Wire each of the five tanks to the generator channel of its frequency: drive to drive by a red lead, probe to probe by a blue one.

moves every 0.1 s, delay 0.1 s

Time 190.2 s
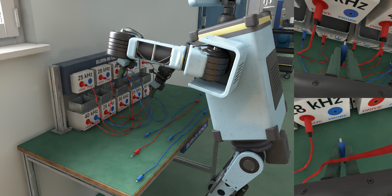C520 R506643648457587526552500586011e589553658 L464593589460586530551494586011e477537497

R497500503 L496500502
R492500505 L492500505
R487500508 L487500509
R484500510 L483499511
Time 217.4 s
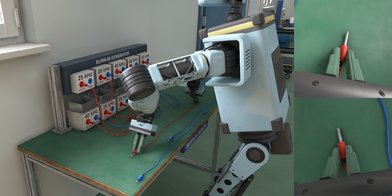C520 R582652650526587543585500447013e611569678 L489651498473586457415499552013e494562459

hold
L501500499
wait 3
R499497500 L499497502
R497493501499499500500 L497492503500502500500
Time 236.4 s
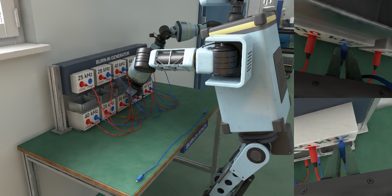C520 R506594688459587526553500585011e605543677 L472641624467586538550482584011e500561537

R485501510 L485500510
hold
hold
hold
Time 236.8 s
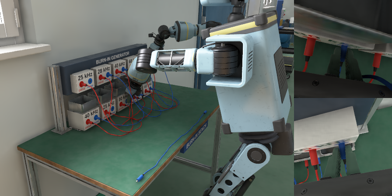C520 R506594689459588526553500585012e604544677 L472642625468587537550482585011e500562538

hold
R491501506 L490500507
R494501504 L494499504e498493499
R498501501 L498499501
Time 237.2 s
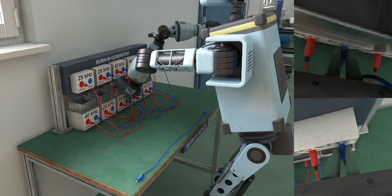C520 R505594689459587526553500585011e604544677 L472642625468587537550482584011e500561537

R501501499 L501499500
R502500499 L501499499
hold
L501499499
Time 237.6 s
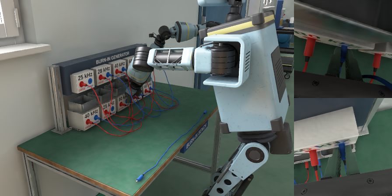C520 R505594689457586527553500585011e606544678 L472642625466586539551482584011e499559536

hold
R502500499500500500515 L501499499500500500515
hold
R502500499
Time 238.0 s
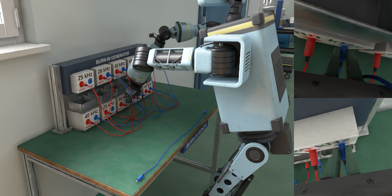C520 R506594689456586527553500585026e607544678 L472641625466586539551481584026e499559536

hold
hold
R500499500 L501500500
R502498499 L502498499
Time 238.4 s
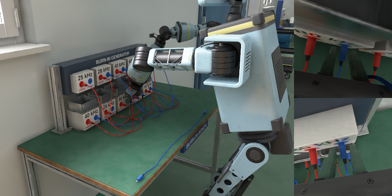C520 R506594689456586527553500585026e607544678 L472641625466586539551482584026e499559536

R505494497 L504494496
R508490495 L507490493
R513486492 L511485490
R517483490 L515482486
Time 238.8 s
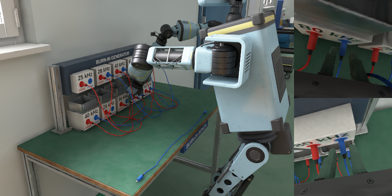C520 R509591687456586527553500585026e609543679 L474638623466585539551481584026e498556534

R522482489500500499500e519490504 L521480482499500500500
R526484488e522489504 L526480478498500500500
R530487488499500498500 L532481474497500500500
R533489488498500498500 L536482471496500500500
